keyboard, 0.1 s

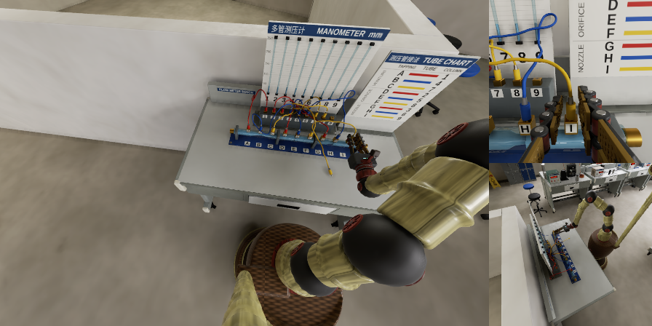R 541 644 510, 15 12 98, 99 -2 -14, 22. Base. Camera 761, 0 87 50, 100 0 0

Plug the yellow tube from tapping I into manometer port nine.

> a1 r5 s7
